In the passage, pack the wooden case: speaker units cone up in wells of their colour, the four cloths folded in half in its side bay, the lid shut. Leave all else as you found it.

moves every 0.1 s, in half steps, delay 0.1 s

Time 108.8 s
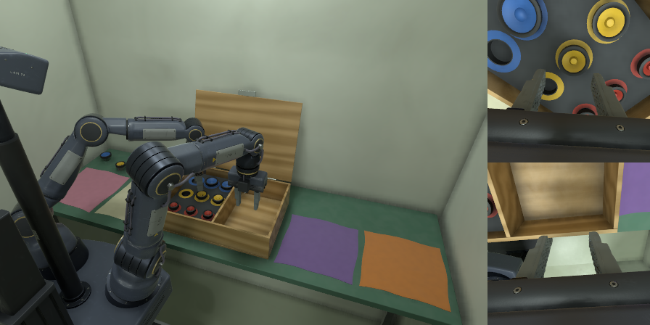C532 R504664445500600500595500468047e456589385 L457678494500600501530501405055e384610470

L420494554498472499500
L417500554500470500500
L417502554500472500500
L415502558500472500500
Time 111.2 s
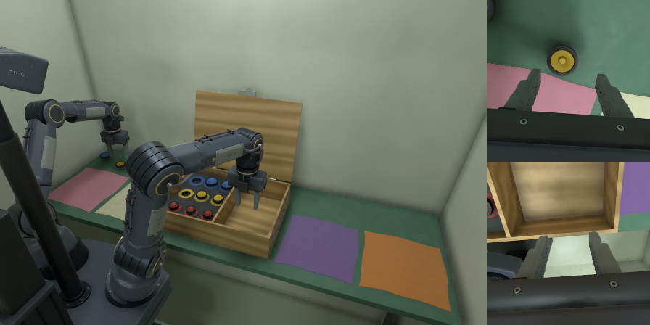C532 R504664445500600500595500468047e456589385 L356692563500600500599500484066e337607491

L496558500
L501536498
L501522498
L498516499
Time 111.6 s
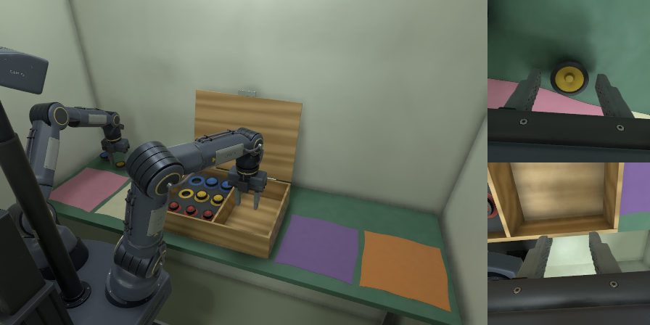C532 R504664445500600500595500468047e456589385 L355703564500600501599500484066e337611495

L498510499
hold
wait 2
L501500498500500500494
hold
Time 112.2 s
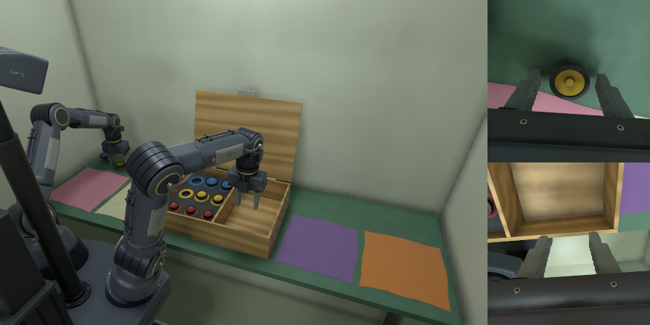C532 R504664445500600500595500468047e456589385 L355705564500600501599500484066e337611496

hold
L498500499500500500494
hold
L498502499500500500494
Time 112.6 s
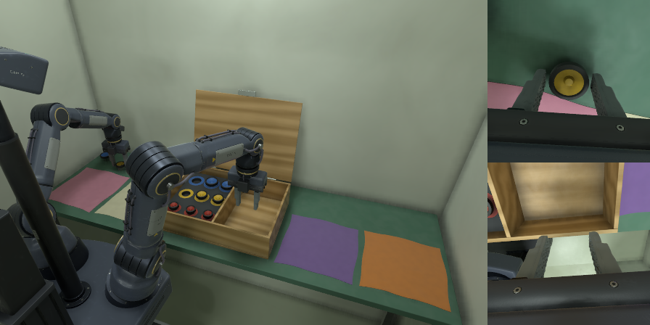C532 R504664445500600500595500468047e456589385 L355705564500600501599500484054e337611496

hold
L500502500501500498494
L500500500
L498500499500500500494
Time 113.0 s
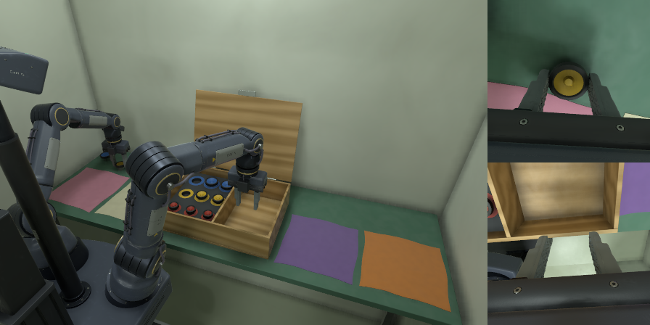C532 R504664445500600500595500468047e456589385 L355705564500600501599500484046e337611496

hold
hold
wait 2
L502478497
L504452493
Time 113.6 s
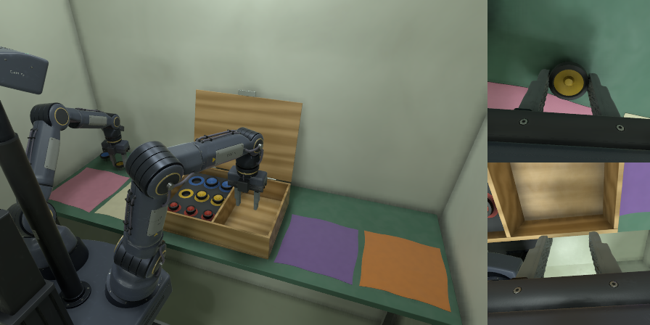C532 R504664445500600500595500468047e456589385 L355704564500600501599500484045e337611496

L510426487500498500500
L523418479500494500500
L546434463500484500500
L567460449500476500500
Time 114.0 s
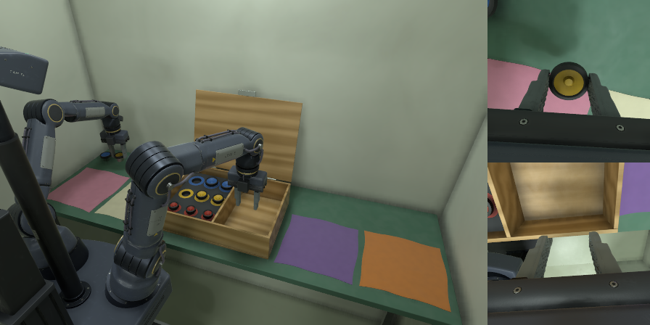C532 R504664445500600500595500468047e456589385 L359689561500600501599500488045e337606490

L578474442498472499500
L579478441498470499500
L582480440500470500500
L581480442500470500500
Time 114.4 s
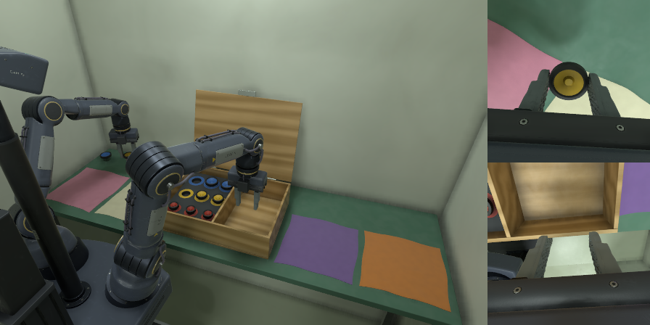C532 R504664445500600500595500468047e456589385 L375683549500600501600500509045e342600483

L581478442500470500500
L581478442500470500500
L581478442501472498500
L579480441499472497500
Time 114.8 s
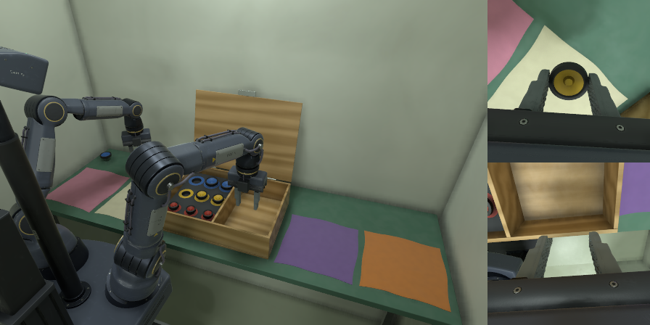C532 R504664445500600500595500468047e456589385 L393678536499600501595500530045e349596476

L579480441498472499500
L581482442500470500500
L582484440500470500500
L580488439500470500500
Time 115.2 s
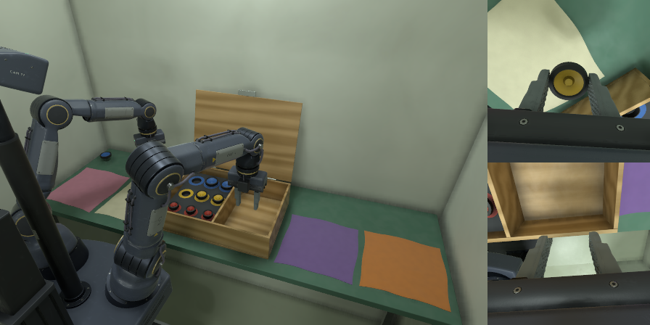C532 R504664445500600500595500468047e456589385 L410674524499600501587500550045e357595470

L581492437500470500500
L579496436499470497500
L578498438499470497500
L577500437500470500500
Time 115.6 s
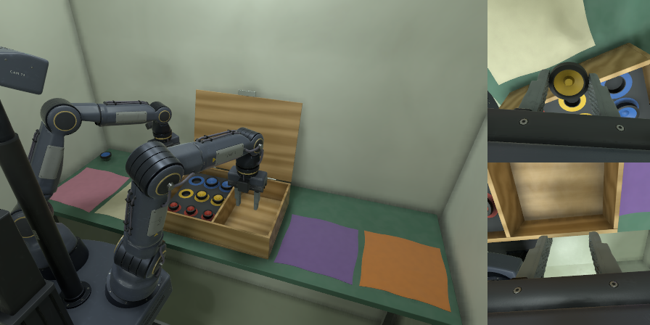C532 R504664445500600500595500468047e456589385 L427672511500600501573500568045e367596464

L577506437500468500500
L571516443501470498500
L546542463501482498500
L520564482
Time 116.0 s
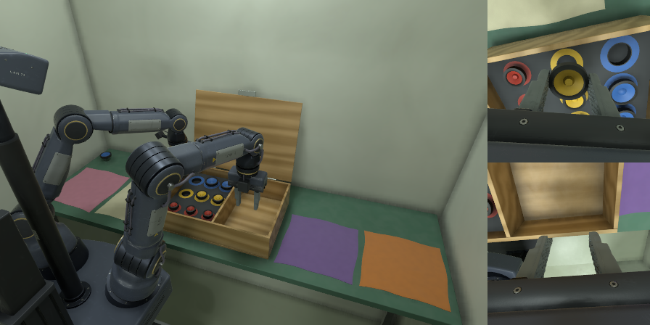C532 R504664445500600500595500468047e456589385 L444676498499600501556500583045e379600457

L504562493
L501546498
L497524501
hold
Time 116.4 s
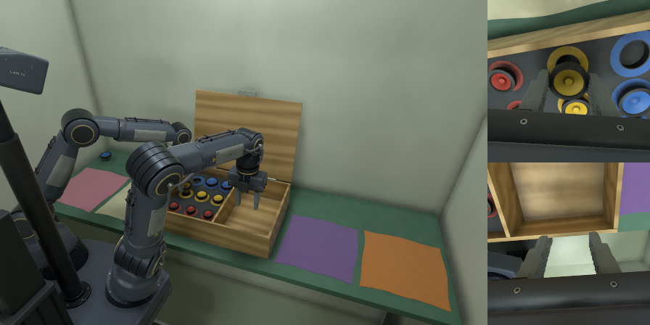C532 R504664445500600500595500468047e456589385 L445686497499600501556500583045e382602458

L498500499
hold
L498502499
L496504500
L496508500
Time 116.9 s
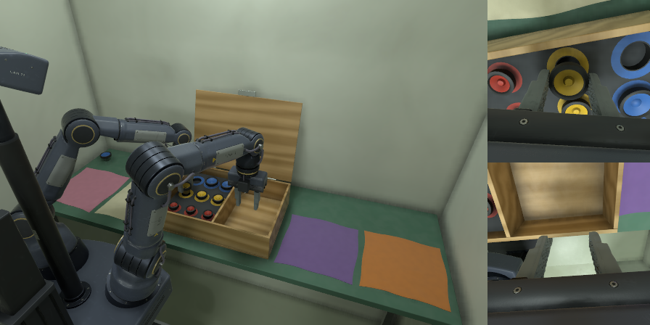C532 R504664445500600500595500468047e456589385 L445686497500600501556500583045e382602458

L496510500
L498510499
L498510499
L498512499
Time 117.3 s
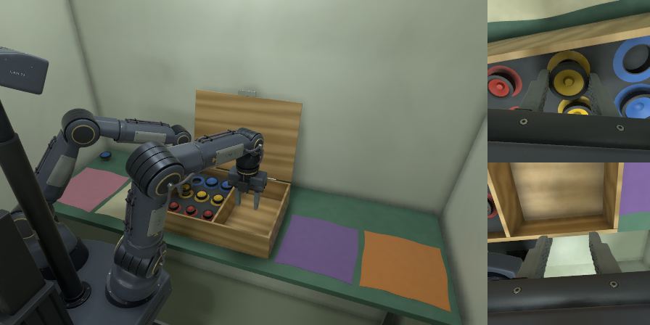C532 R504664445500600500595500468047e456589385 L444688497500600501556500583045e382602458

L498512499
L498510499
L498510499
L498512499
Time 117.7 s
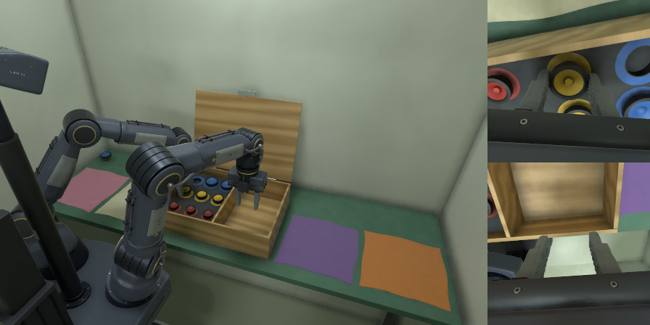C532 R504664445500600500595500468047e456589385 L444690497500600501556500583045e383603459

L500512500
L500510500
L498500499
hold
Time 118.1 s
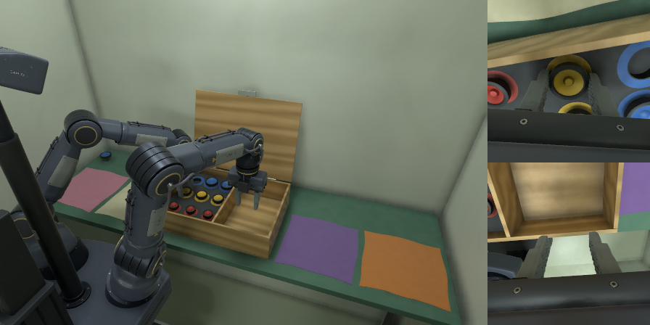C532 R504664445500600500595500468047e456589385 L444692497500600501556500583045e383603459

hold
hold
hold
hold
L498502499500500500510
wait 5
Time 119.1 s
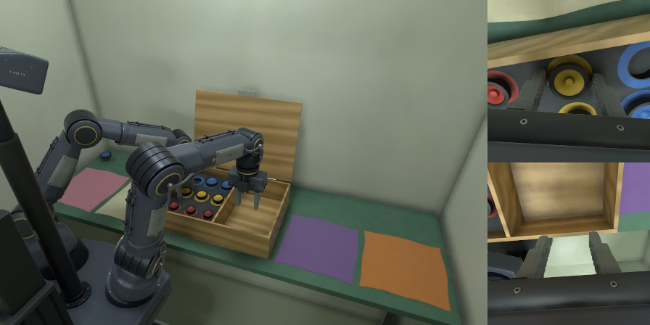C532 R504664445500600500595500468047e456589385 L444692497499600501556500583055e383603459

hold
L500500500
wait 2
L498478499
L496452500
L487428506500498500500
L473424516
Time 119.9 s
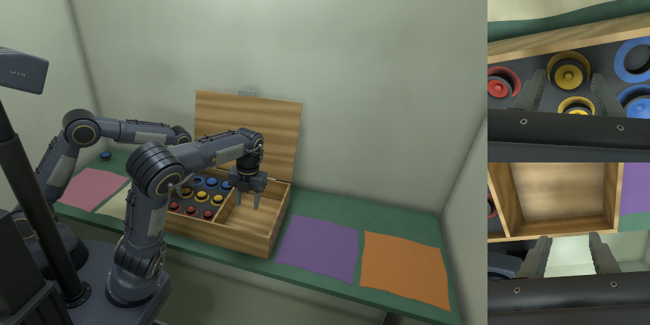C532 R504664445500600500595500468047e456589385 L444685497500600501556500583055e380601458

L452446536499496502500
L431480554499496502519
L421498564501494503500
L418502564501494503500
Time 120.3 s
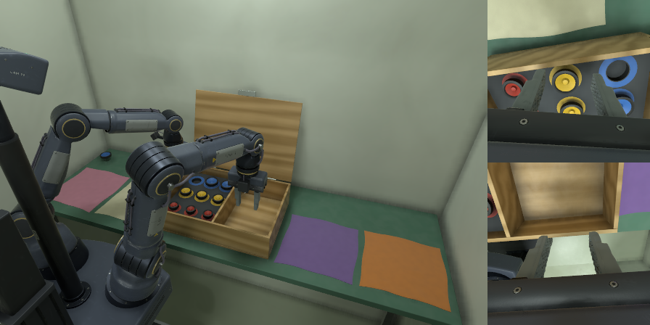C532 R504664445500600500595500468047e456589385 L435676504499600500554500584055e374598460

L419502563501494503500
L419502563
L418502564500494500500
L421504564500494500500
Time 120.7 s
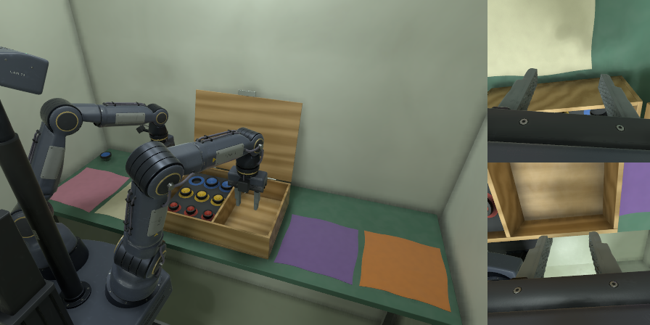C532 R504664445500600500595500468047e456589385 L417676518497600501551501586074e366596465

L419508563501496503500
L416510563501496503500
L417512562
L417514562502498501500
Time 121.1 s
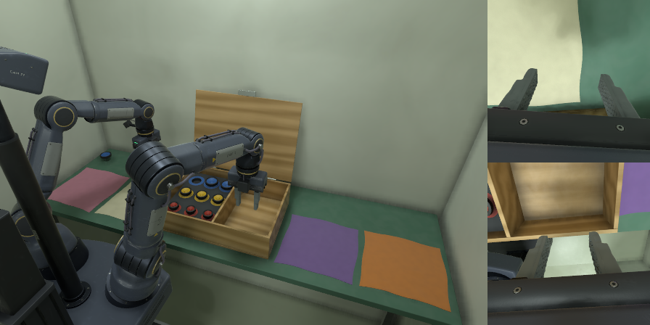C532 R504664445500600500595500468047e456589385 L398678534496600500547501588074e358597472

L419514558503498502500
L418512560501496503500
L417514562501496503500
L418516560
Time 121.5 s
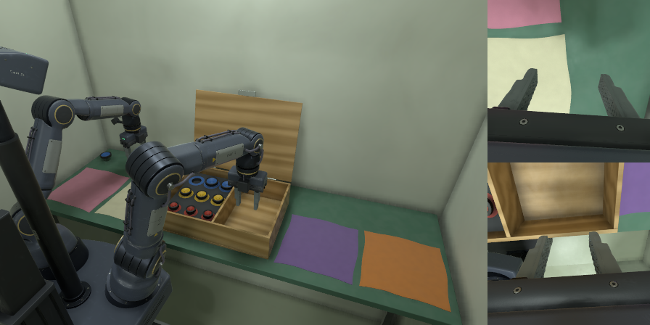C532 R504664445500600500595500468047e456589385 L383680545495600501546501589074e354598477

L419514558502498501500
L418514560502496501500
L417514562
L418514560502498501500
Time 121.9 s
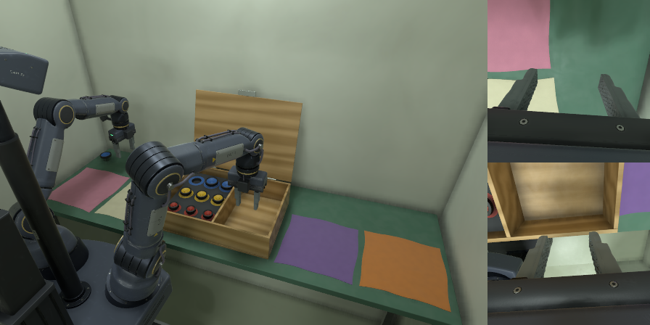C532 R504664445500600500595500468047e456589385 L366683558494600501544501590074e349603485

L418516560501498503500
L418514560501498503500
L419514558502498501500
L418516560503496502500
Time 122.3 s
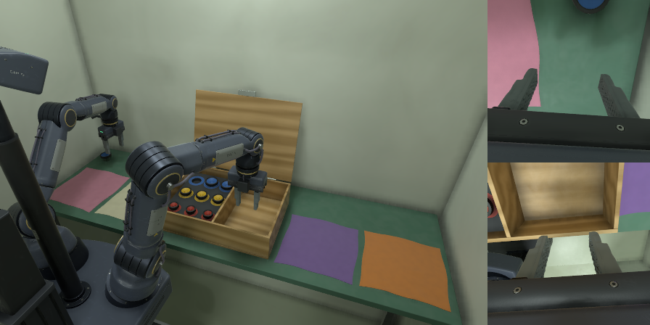C532 R504664445500600500595500468047e456589385 L348686571493600501543502590074e344611495

L422526558
L433538551502498501500
L454558533
L480570513
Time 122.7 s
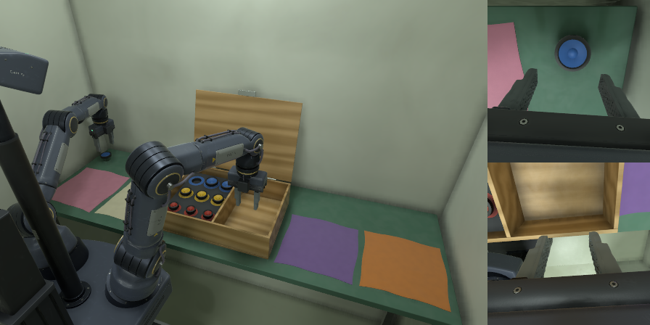C532 R504664445500600500595500468047e456589385 L332691584492600502541501591074e338623505

L496558502
L498538499
L501524498
L501516498
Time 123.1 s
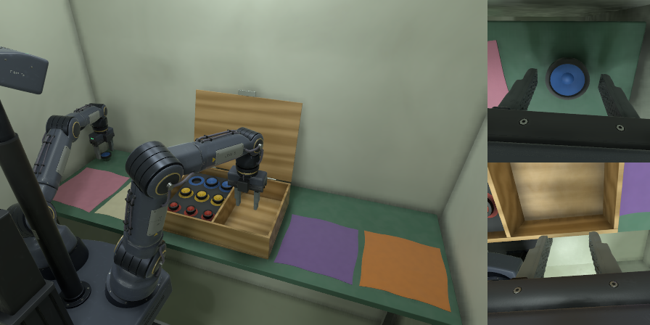C532 R504664445500600500595500468047e456589385 L329703586492600502540501591074e337628508

hold
hold
hold
hold
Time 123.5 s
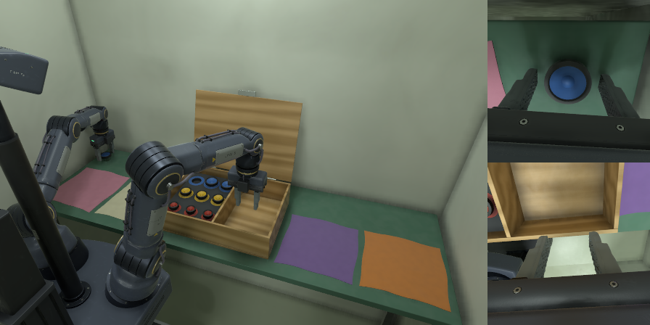C532 R504664445500600500595500468047e456589385 L330705586492600503540501591074e338628508

L498500499500500500494
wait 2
L501502498500500500494
hold
L498500499500500500494
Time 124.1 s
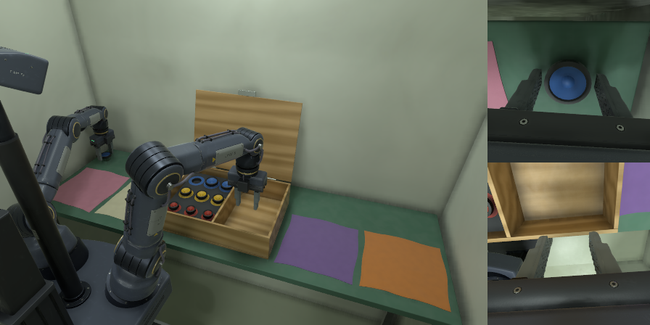C532 R504664445500600500595500468047e456589385 L329705586492600502540501591064e338629508

L498500499
L498500499500500500494
hold
L501500498500500500494
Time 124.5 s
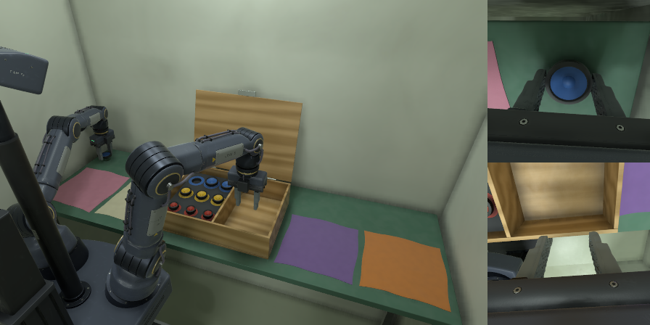C532 R504664445500600500595500468047e456589385 L329705586492600502540501591053e338629508

hold
hold
L498500499
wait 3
L499478497
L503454495
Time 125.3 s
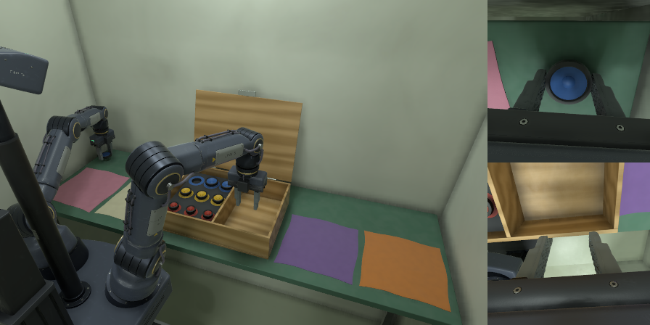C532 R504664445500600500595500468047e456589385 L329705586492600502540501591053e338629508

L512428489
L523420479
L544434464500498500500
L566460451
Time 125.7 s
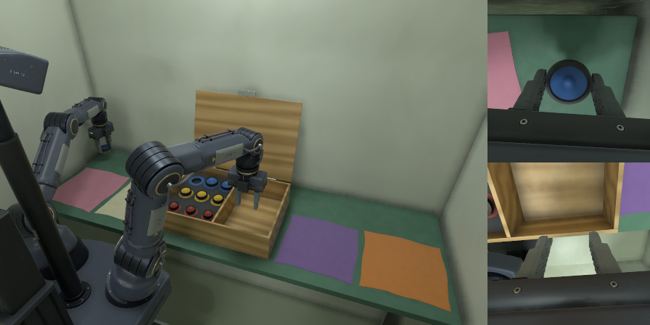C532 R504664445500600500595500468047e456589385 L332692583492600502540501591053e338623505

L579478445500498500500
L581480445500498500500
L580482443500498500500
L578484442500498500500
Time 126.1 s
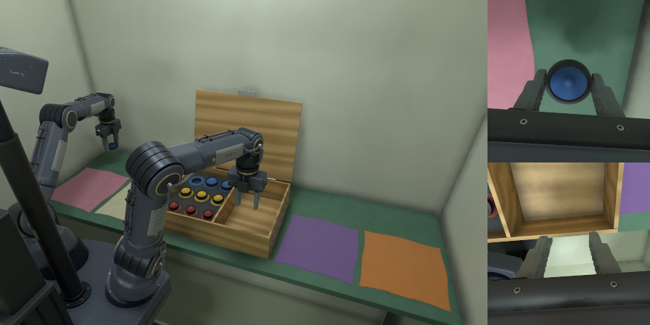C532 R504664445500600500595500468047e456589385 L350684571492600503539501592053e346609493

L580484443500498500500
L579484445500498500500
L582484443498498499500
L579484445498498499500
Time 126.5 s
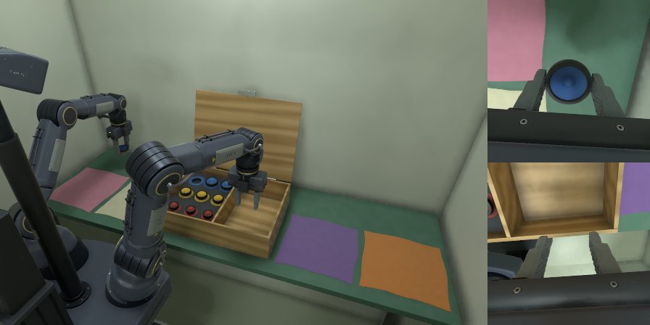C532 R504664445500600500595500468047e456589385 L365681561491600503538500593053e351604486

L580484443500496500500
L580484443
L579484445
L579486445498498499500
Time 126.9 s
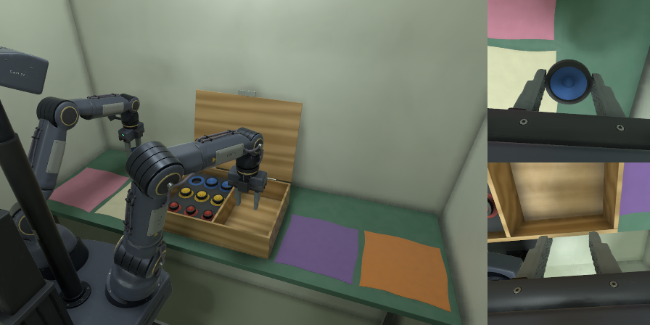C532 R504664445500600500595500468047e456589385 L382678549491600503536500593053e356600478

L580486443
L581486445500498500500
L584486448
L585488454
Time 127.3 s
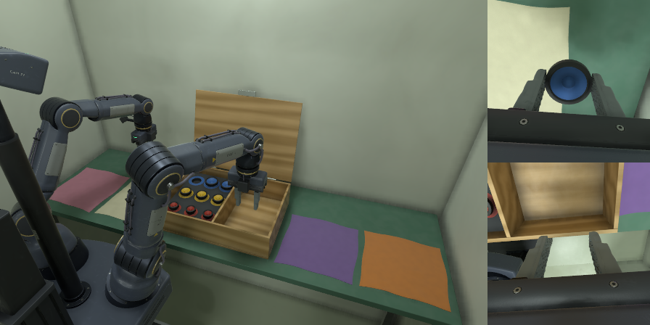C532 R504664445500600500595500468047e456589385 L402674536491600502534501594053e365599471

L586492459
L589496466
L592500470
L593500471
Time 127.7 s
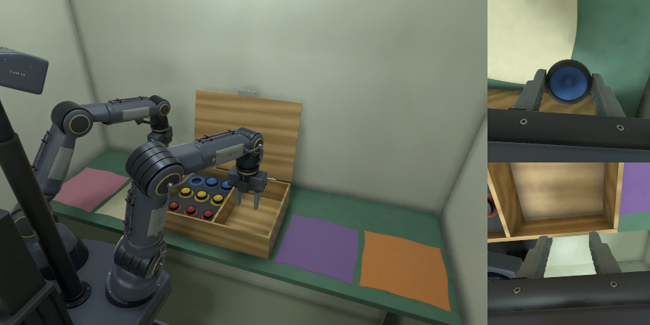C532 R504664445500600500595500468047e456589385 L418672529491600502534501594053e372601469

L595500472501498498500
L592502472
L592508472
L585518473
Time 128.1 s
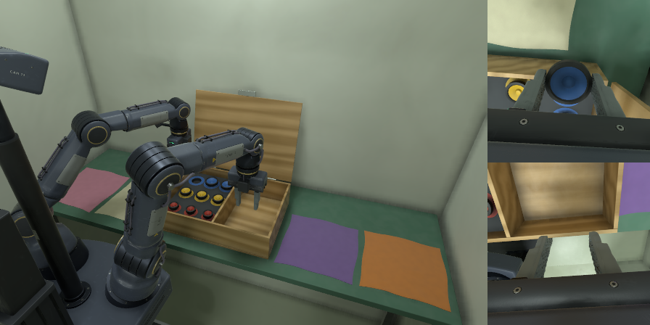C532 R504664445500600500595500468047e456589385 L438672523491600502533501594053e385610470

L555542483
L524562491
L507562497
L498546499
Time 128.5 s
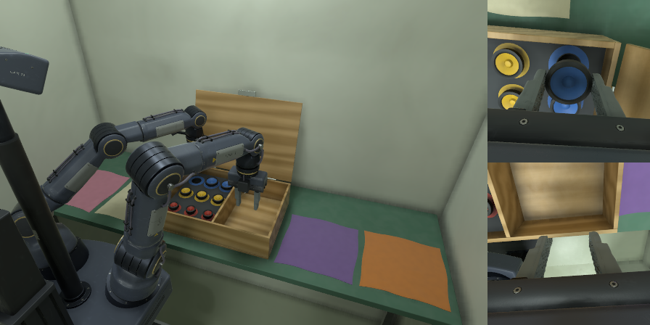C532 R504664445500600500595500468047e456589385 L451680519491600502533501594053e394620470

L497522501
hold
L498500499
hold
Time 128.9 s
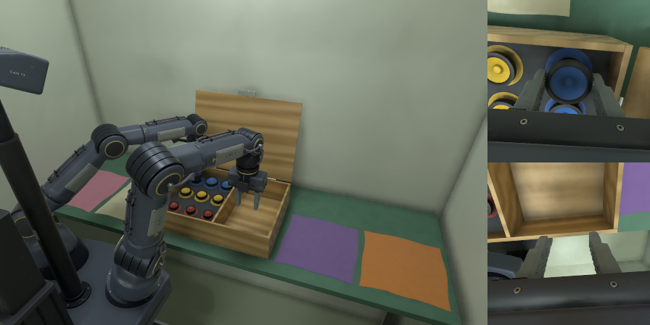C532 R504664445500600500595500468047e456589385 L451687519492600502533501594053e394620470

hold
L497504501
L494508501
L496510500
L496508500
